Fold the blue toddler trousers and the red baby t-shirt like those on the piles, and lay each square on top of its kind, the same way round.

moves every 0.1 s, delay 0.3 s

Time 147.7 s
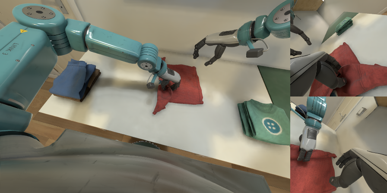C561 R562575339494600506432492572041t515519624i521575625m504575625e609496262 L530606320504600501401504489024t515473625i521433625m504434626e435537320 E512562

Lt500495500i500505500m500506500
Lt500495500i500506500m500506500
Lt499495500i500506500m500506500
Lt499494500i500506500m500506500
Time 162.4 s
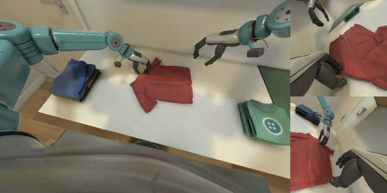C561 R562575339494600506432492572041t515519624i521575625m504575625e608496262 L495608351504600501402504481025t515474624i521435625m504433625e410541313 E512562

L503503500t500496500i500506500
L502503501t500496500i500506500m500505500
L502503500t499495500i500507499m500505500
L502503500t499495500i500507499m500505500
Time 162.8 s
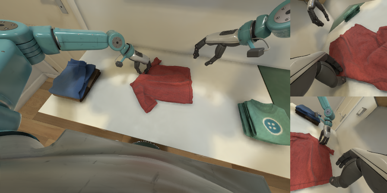C561 R562575339494600506432492572041t515519624i521575625m504575625e608496262 L496608351504600501402504481016t516470624i521439626m504438625e411541314 E512562

L502503500t500495500i500507499m500505500
L501503500t500495500i500506499m500505500
Lt501494500i500505499m500505500
Lt501493499i500502499m500505500
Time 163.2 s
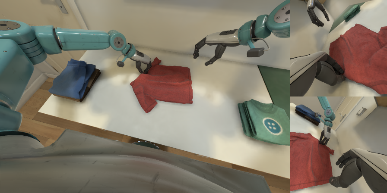C561 R562575339494600506432492572041t515519624i521575625m504575625e608496262 L497608351504600501402504481005t515465625i521446626m504444625e412542314 E512562

Lt501491499m500505500
Lt502485495i499510496m500503498
L501499500499501504500t503473488i498519491m501506495
L501494500499500507500t505464481i496526487m501510494
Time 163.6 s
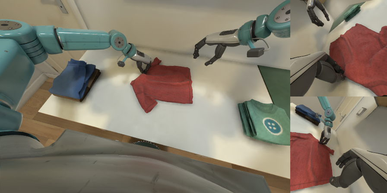C561 R562575339494600506432492572041t515519624i521575625m504575625e608496262 L498608351504600501402504481000t515462626i521449626m504451625e413542314 E512562

L502490500499500509500m501510494
L502487500498500510500i497523488
L503486501498500512500
L504486501498500513500
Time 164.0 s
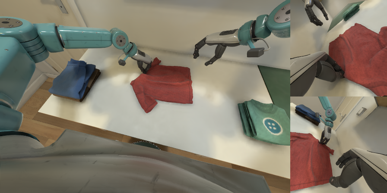C561 R562575339494600506432492572041t515519624i521575625m504575625e608496262 L498607351499600500402499482000t513455624i521451625m505451625e415540315 E512562

L504487501498500514500
L504488501497500515500t503504502i500495501m502497501
L504488501497500515500e533483504
L505489500497500515500t504492497i499504498m502502499
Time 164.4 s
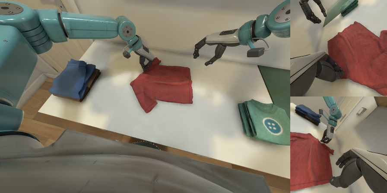C561 R562575339494600506432492572041t515519624i521575625m504575625e608496262 L498602351482598497403482482000t512453623i521454624m502452624e422534318 E512562

L505490500498500514500t504483493i498512495m501506497
L504493501498500513500t503487494i499510496m501505497
L503494501498500512500t502495498i500504498m500502499
L503495500498500511500t502501500i501500500m499500500
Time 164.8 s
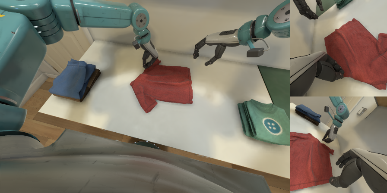C561 R562575339494600506432492572041t515519624i521575625m504575625e608496262 L499597351461592493410461483000t513455624i521449625m504449625e435527320 E512562

L503496500499500510500t501500499m499500500
L503498500499500508500i500501500
L502499500499500505500
hold
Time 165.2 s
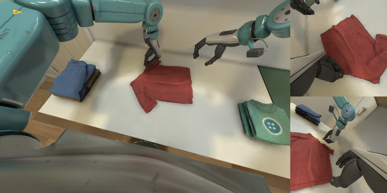C561 R562575339494600506432492572041t515519624i521575625m504575625e608496262 L500594351447584490417446485000t513455623i522450625m504449625e447526319 E512562

hold
hold
R498499502501500501500
R492496506503500503500
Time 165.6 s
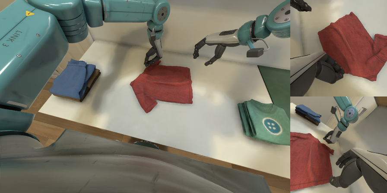C561 R562575339494600506432492572041t515519624i521575625m504575625e608496262 L501593351439579488423438486000t513456623i522449626m503449625e452526319 E512562

R485492513507500506500
R479488519510501510500e502510506
R476484525513503512500e502513508
R477480531516505513500e502515509 Lm501501500
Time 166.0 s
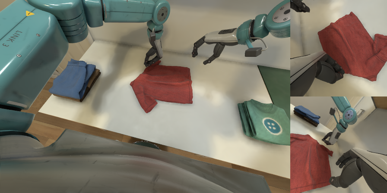C561 R559574341491599509432487572041t515519624i521575625m504575625e609497263 L501593351439579488423438486000t513456623i522449626m503449625e452526319 E512562

R481477535517509513500 Lt501499500
R489478537516514512500
R497482536514518510500e502522511
R507489534509522507500e503523510
